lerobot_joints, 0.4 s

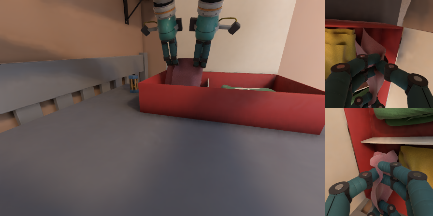R joints 113 38 -75 70 -112 75 70, 705 -45 926, 49 0 -87, -86 18 -49, 0, tips 0 -6 143, 12 6 145, -12 7 145. L joints 106 37 -61 66 -114 73 44, 725 45 929, 49 -15 -86, 86 -9 50, 0, tips 0 4 142, 12 -6 145, -12 -6 145. Torso joints 400. Base. Head 8 22. Camera 190 13 964, 92 13 -37, 14 -99 0
{"right_j1.pos": 113.2, "right_j2.pos": 37.9, "right_j3.pos": -74.7, "right_j4.pos": 70.1, "right_j5.pos": -112.1, "right_j6.pos": 75.0, "right_j7.pos": 70.3, "right_grip.pos": 0, "right_thumb_x.pos": 0.0, "right_thumb_y.pos": -6.2, "right_thumb_z.pos": 143.2, "right_index_x.pos": 11.5, "right_index_y.pos": 6.4, "right_index_z.pos": 145.2, "right_middle_x.pos": -11.5, "right_middle_y.pos": 6.8, "right_middle_z.pos": 145.1, "left_j1.pos": 106.0, "left_j2.pos": 37.4, "left_j3.pos": -60.9, "left_j4.pos": 66.0, "left_j5.pos": -114.5, "left_j6.pos": 73.1, "left_j7.pos": 44.2, "left_grip.pos": 0, "left_thumb_x.pos": 0.0, "left_thumb_y.pos": 4.0, "left_thumb_z.pos": 142.1, "left_index_x.pos": 11.5, "left_index_y.pos": -5.6, "left_index_z.pos": 144.7, "left_middle_x.pos": -11.5, "left_middle_y.pos": -6.4, "left_middle_z.pos": 145.1, "t1.pos": 399.8, "forward.pos": 0.0, "left.pos": 0.0, "turn_left.pos": 0.0, "pan.pos": 7.9, "tilt.pos": 22.0}

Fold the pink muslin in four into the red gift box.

{"right_j1.pos": 111.2, "right_j2.pos": 38.2, "right_j3.pos": -74.0, "right_j4.pos": 72.5, "right_j5.pos": -108.9, "right_j6.pos": 76.9, "right_j7.pos": 70.8, "right_grip.pos": 0, "right_thumb_x.pos": 0.0, "right_thumb_y.pos": 11.7, "right_thumb_z.pos": 133.1, "right_index_x.pos": 11.5, "right_index_y.pos": -7.8, "right_index_z.pos": 138.4, "right_middle_x.pos": -11.5, "right_middle_y.pos": -6.2, "right_middle_z.pos": 138.5, "left_j1.pos": 104.2, "left_j2.pos": 38.2, "left_j3.pos": -61.1, "left_j4.pos": 68.8, "left_j5.pos": -111.7, "left_j6.pos": 76.3, "left_j7.pos": 44.8, "left_grip.pos": 0, "left_thumb_x.pos": 0.0, "left_thumb_y.pos": -11.5, "left_thumb_z.pos": 133.2, "left_index_x.pos": 11.5, "left_index_y.pos": 7.4, "left_index_z.pos": 138.4, "left_middle_x.pos": -11.5, "left_middle_y.pos": 7.8, "left_middle_z.pos": 138.0, "t1.pos": 399.8, "forward.pos": 0.0, "left.pos": 0.0, "turn_left.pos": 0.0, "pan.pos": 7.9, "tilt.pos": 22.0}
